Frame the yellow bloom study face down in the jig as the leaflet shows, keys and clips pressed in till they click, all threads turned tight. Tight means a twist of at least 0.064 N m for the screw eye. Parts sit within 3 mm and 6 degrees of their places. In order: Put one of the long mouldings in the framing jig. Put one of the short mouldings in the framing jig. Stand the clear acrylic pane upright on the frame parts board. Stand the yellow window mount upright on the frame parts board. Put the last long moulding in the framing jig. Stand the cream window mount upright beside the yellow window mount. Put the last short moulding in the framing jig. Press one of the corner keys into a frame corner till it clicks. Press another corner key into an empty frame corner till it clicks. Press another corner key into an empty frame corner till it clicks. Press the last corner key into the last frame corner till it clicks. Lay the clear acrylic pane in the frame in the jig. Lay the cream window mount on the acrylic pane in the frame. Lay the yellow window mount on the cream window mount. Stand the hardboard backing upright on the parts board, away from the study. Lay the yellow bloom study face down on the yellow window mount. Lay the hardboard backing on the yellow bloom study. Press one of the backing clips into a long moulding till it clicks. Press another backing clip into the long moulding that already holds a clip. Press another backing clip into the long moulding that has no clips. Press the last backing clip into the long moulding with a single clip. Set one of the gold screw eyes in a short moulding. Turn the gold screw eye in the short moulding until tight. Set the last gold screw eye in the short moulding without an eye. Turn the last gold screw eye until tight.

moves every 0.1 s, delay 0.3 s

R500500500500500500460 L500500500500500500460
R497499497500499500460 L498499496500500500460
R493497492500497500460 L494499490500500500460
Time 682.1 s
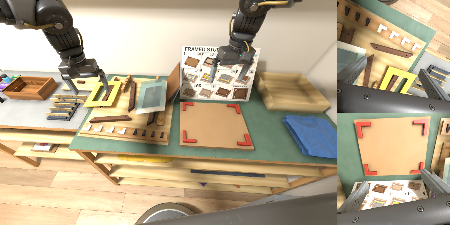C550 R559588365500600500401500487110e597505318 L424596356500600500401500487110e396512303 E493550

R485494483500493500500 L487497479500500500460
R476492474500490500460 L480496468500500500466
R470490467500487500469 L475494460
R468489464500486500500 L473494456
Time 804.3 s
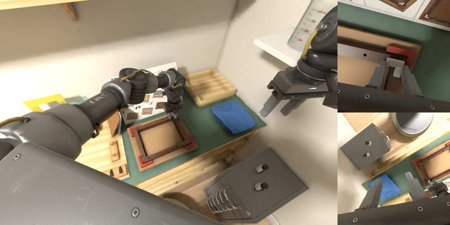C552 R575579310500600500400500492051e617493266 L507679380499600500591500540034e470583342 E520552

L503503499
L502503499
L502504498
L502503497
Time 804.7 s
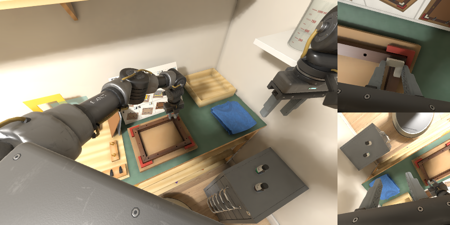C552 R575579310500600500400500492051e617493266 L508679380499600501591501541034e470582342 E520552

L501503497
hold
L500503498
L499504498
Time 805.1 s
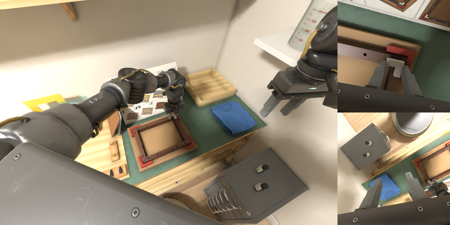C552 R575580310500600500400500492051e617493266 L508679380499600501591500541034e469582342 E520552

L498503498
L498503499
L497504500
hold
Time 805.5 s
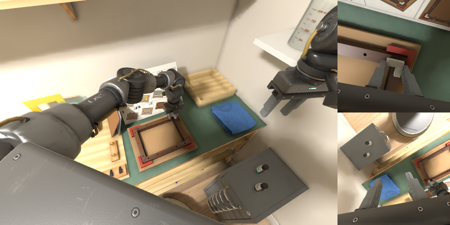C552 R575580310500600500400500492051e617493266 L507680380500600501591500541034e468582343 E520552

L496504501
L496503503
L496504503
L497504503
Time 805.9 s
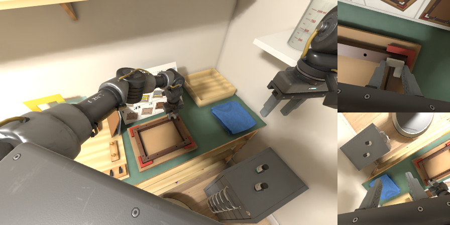C552 R575580310500600500400500492051e617493266 L507680380500600501591499541034e467582343 E520552

L499504504
L499504505
L499504506
L500503506
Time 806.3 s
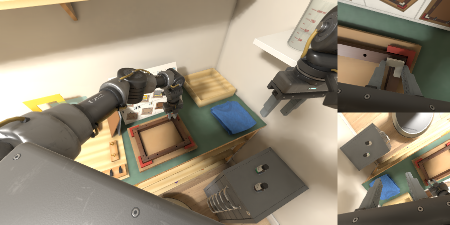C552 R575580310500600500400500492051e617493266 L507680380500600500592500540034e468583343 E520552

L501504506
L501503505
L501503503
L500503501
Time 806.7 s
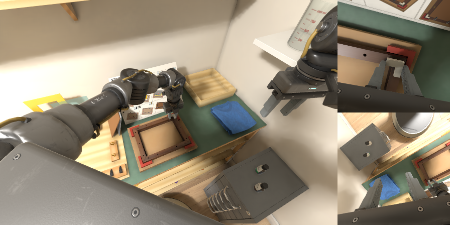C552 R575579310500600500400500492051e617493267 L507680381500600499591501540034e471583342 E520552

L500504500501499500500
L500503499
L500503498500498500500
L499503498
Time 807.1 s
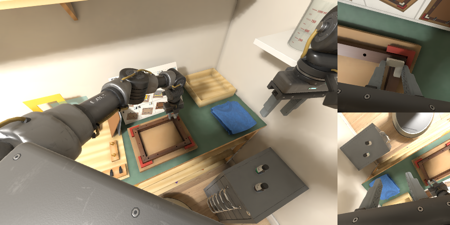C552 R575579310500600500400500492051e617493266 L507680380499600500591500541034e470583342 E520552

hold
L500504498
hold
L501503497
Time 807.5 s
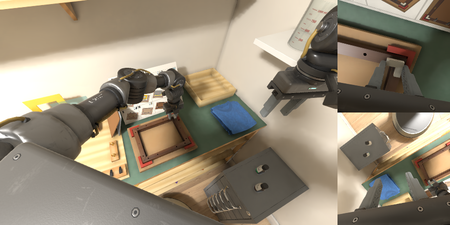C552 R575580309500600500400500492051e617493266 L507680380499600501590500543034e468583342 E520552

L502503497
L502504496
hold
L502503495499500499500
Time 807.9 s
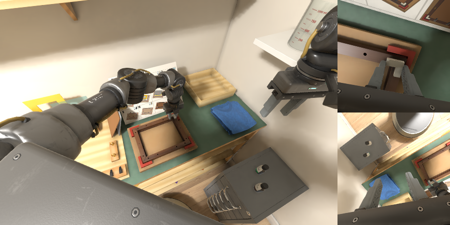C552 R575580310500600500400500492051e617493266 L507680380499600501590500543034e468583342 E520552

L502503494
L502503494
L502504493
L501504492
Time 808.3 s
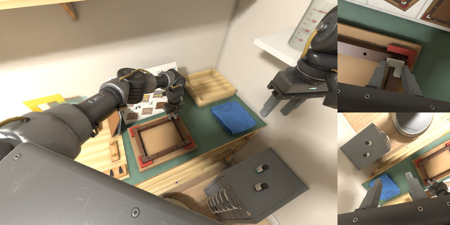C552 R575580309500600500400500492051e617493266 L507680379499600501590500543034e468583342 E520552

L500503492
L500503492498500500500
L500504495499500500500
L500504497500500500500
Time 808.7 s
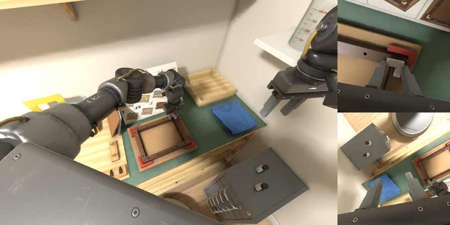C552 R575580309500600500400500492051e617493265 L507680379500600502590499543034e467583343 E520552

L500505498501500501500
L500506499501500501500
L500506499501500500500
L499507500501500500500
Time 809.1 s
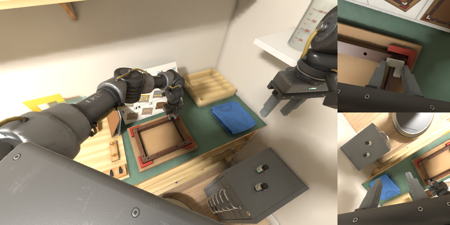C552 R575580310500600500400500492051e617493266 L507680379500600504590499544034e465583343 E520552

hold
hold
L500501501
hold
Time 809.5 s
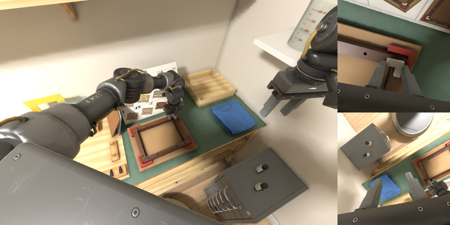C552 R575580310500600500400500492051e617493266 L507680380499600506590498544034e465583344 E520552

hold
hold
hold
L500501500500500500510
L500501500500500500505
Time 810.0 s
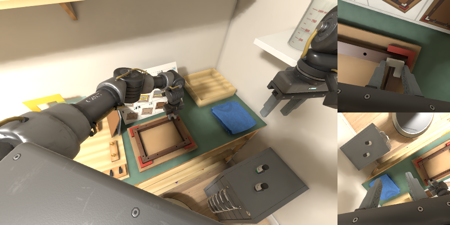C552 R575580309500600500400500492051e617493266 L507680379499600505590499544034e465583343 E520552

hold
hold
hold
hold
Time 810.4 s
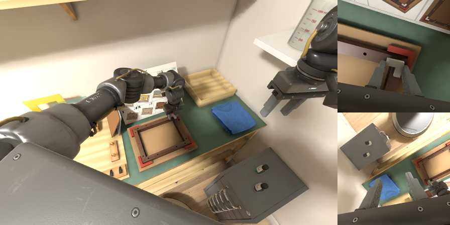C552 R575579309500600500400500492051e617493266 L507680379499600506590499544041e465583343 E520552

hold
L500499500
L500499500500500500461
L499499500
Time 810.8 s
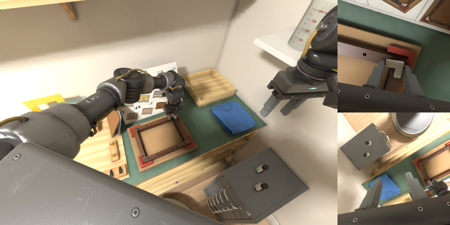C552 R575580309500600500400500492051e617493266 L507680379499600506590499544039e465583343 E520552

hold
hold
hold
hold
L500500500
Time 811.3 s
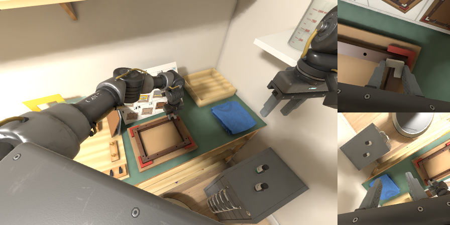C552 R575580309500600500400500492051e617493266 L507680379499600506590499544035e465583343 E520552

L500502500
L500503500
L500505500
L500507500
L500509500
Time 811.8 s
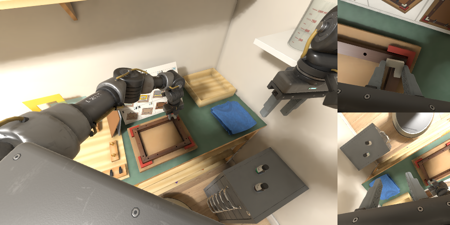C552 R575580309500600500400500492051e617493266 L507680380499600506590499544034e465583343 E520552

L500511500
L500512500
L500513500
L500512500
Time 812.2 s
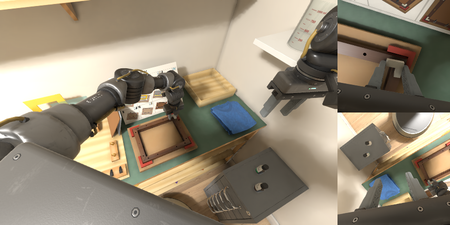C552 R575580310500600500400500492051e617494266 L507680380499600506590499544034e466583344 E520552

L500514500
hold
hold
L500502503500500500500
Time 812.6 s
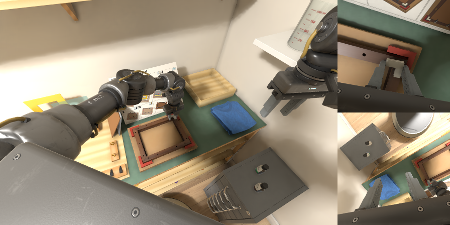C552 R575579310500600500400500492051e617494267 L507681381498600506590499544034e467584343 E520552

hold
hold
hold
hold
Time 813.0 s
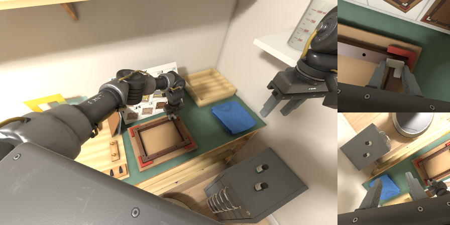C552 R575580310500600500400500492051e617493266 L507681380498600505590499544034e467584343 E520552

L500500500500500500500
hold
hold
hold
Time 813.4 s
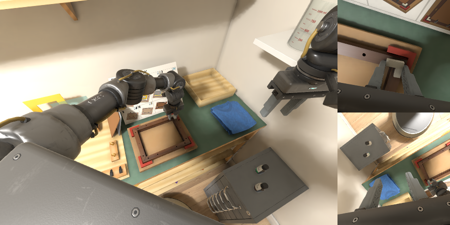C552 R575579310500600500400500492051e617493266 L507681380498600505589499545034e467584343 E520552

L500499499
hold
hold
L500500500
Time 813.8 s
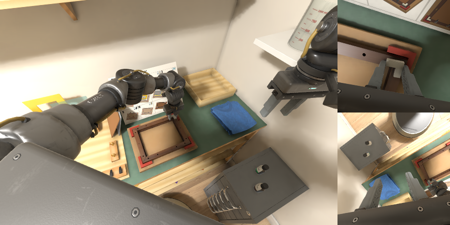C552 R575579309500600500400500492051e617493266 L507681380498600505589499545034e467584342 E520552

L500500500500500500510
L500500500500500500508
hold
hold
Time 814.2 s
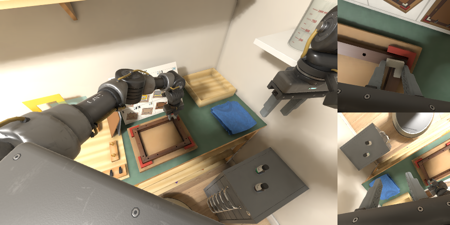C552 R575580309500600500400500492051e617493266 L507681379498600505589499545034e466583342 E520552

hold
hold
hold
hold
L500506499497500499500
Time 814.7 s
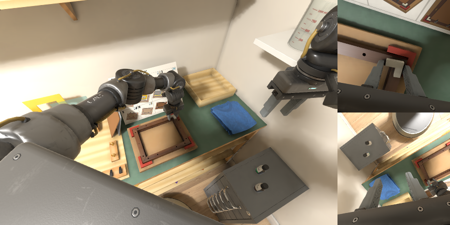C552 R575580309500600500400500492051e617493266 L507681380498600505589499545042e466583342 E520552

L500512499495499498460
L500512499496499498460
L500512499499500499460
L501512499500500499464
hold
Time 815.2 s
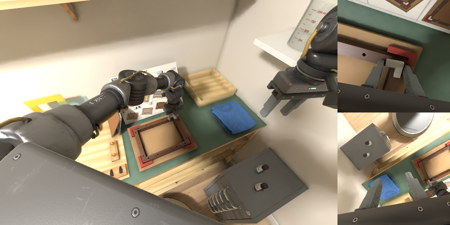C552 R575579310500600500400500492051e617494267 L507681381500600501589500545042e469584343 E520552

L500512499500501499500
L500512499500503499500
L500512499500505499500
L500512499500506499510
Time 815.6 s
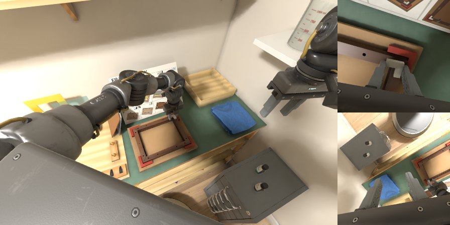C552 R575580310500600500400500492051e617494267 L507681380500600501589500545034e470584342 E520552

L500512500500504499508
hold
L497512498499501500500
hold
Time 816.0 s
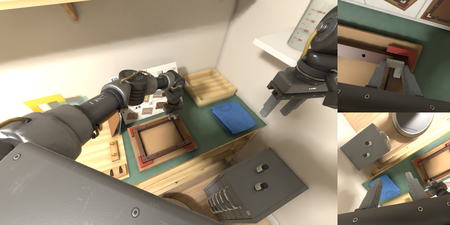C552 R575579310500600500400500492051e617494267 L507681380500600501591499541036e469584343 E520552

L497512498
hold
hold
L497508498
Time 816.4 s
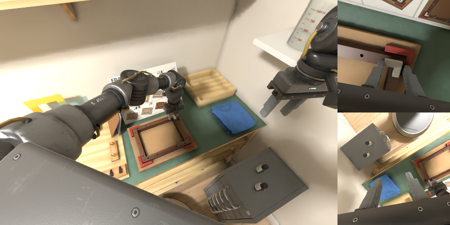C552 R575580310500600500400500492051e617494267 L508681380500600501592500540041e470584342 E520552

L496502498
L495491497
L492479495500501499500
L485468489500504499500
L476468480500507500510
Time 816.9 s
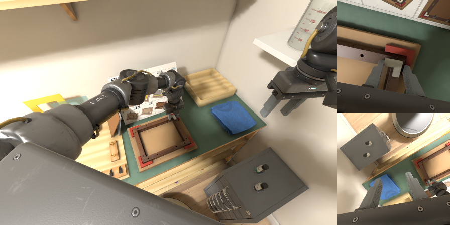C552 R575580310500600500400500492051e617493266 L507681380500600501592500540041e469583342 E520552

L464476471500511500500
L457486466500514500500e438487506
L450494462499517500500e441486503
L449498460499518500500e444489498
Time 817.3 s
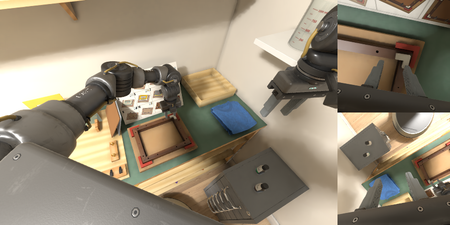C552 R575579309500600500400500492051e617493266 L502671375500600501594499535042e453578347 E520552

L448500459499519501500
L448501458499520501500
L449501459499520500500
L448502459499519500500
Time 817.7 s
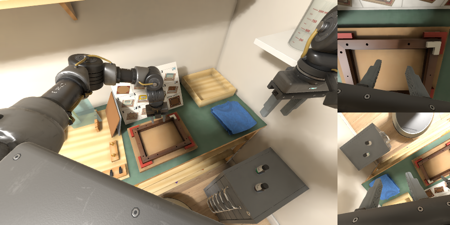C552 R575579309500600500400500492051e617493265 L484667361501600502599499514052e429573348 E520552

L449501460499519500500
L449501460499519501500
L450501460499519501500
L450500460500519500500
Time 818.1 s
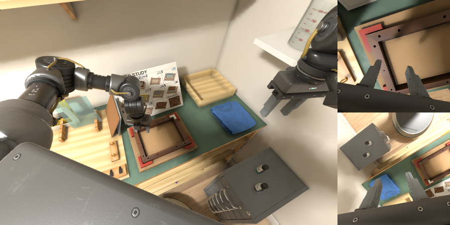C552 R575580309500600500400500492051e617493266 L463667344501600501599499487052e407572343 E520552

L450500460500519500500
L449500460500519500500
L450501460499519500500
L449501460499519500500
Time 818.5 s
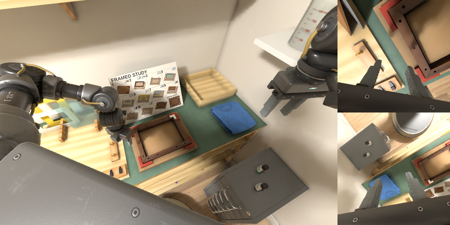C552 R575580309500600500400500492051e617493266 L442667328501600501592500461052e387571332 E520552

L449500460500519500500
L450500461500519500500
L450500460500519500500
L450500460500520500500
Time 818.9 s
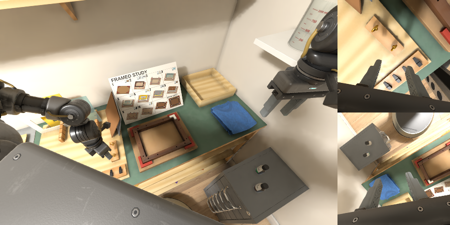C552 R575579309500600500400500492051e617493266 L422667312501600500578500438052e368567314 E520552

L450502461500519500500
L452505463500518500500e485470455
L456514466500516500500
L462524470501513500500e498495493
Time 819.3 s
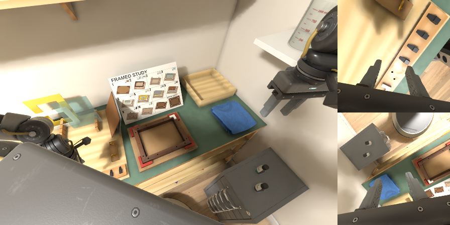C552 R575579309500600500400500492051e617493266 L401667296500600500559500419052e353556291 E520552

L470533477501509500500e504511516
L480535485500505500500e506522525
L491525493
L497510497500501500500
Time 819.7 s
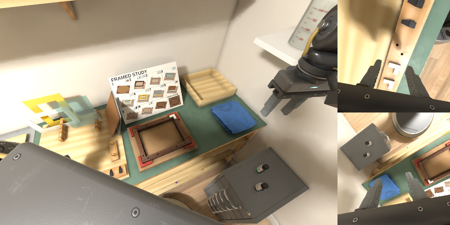C552 R575579310500600500400500492051e617493266 L383672282500600500540500408052e349548280 E520552

hold
hold
hold
hold
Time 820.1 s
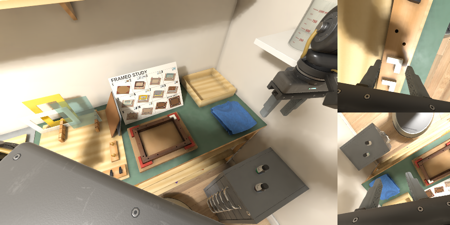C552 R575580309500600500400500492051e617493265 L378683277500600500535500406052e352555286 E520552

L500501501
L500501502
hold
hold
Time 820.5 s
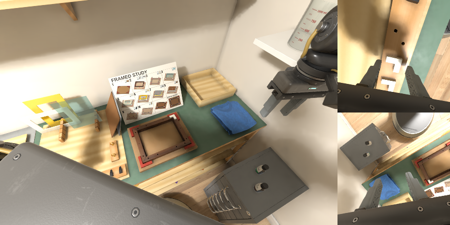C552 R575580309500600500400500492051e617493266 L378682278500600500535500406052e351555286 E520552

hold
hold
L499508499
L499514498500500500460
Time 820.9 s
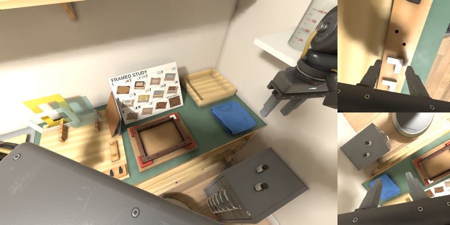C552 R575580309500600500400500492051e617493266 L378683278500600500535500406052e351555286 E520552

L499512499500500500460
L500505500500500500460
L500501500500500500464
hold
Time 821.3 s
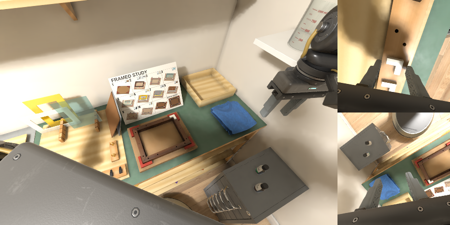C552 R575580309500600500400500492051e617493266 L378686278500600500535500406051e352558288 E520552

hold
hold
hold
hold
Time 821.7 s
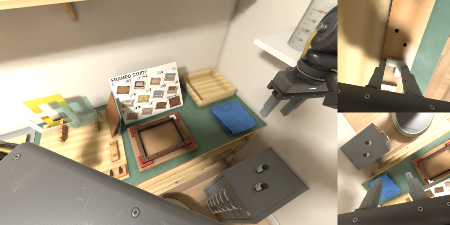C552 R575580309500600500400500492051e617493266 L377687278500600500535500406034e352559289 E520552

L500496500
L501491500
L506485502
L513482505
L528484512
L541489518500499500500
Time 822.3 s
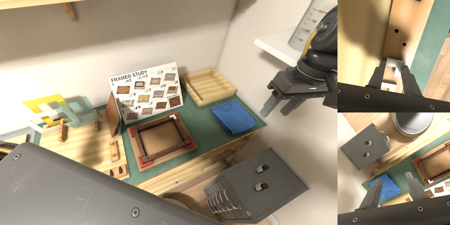C552 R575580309500600500400500492051e617493266 L378684278500600500535500406034e352557288 E520552

L552495522
L556497524
L558498524
L558498524
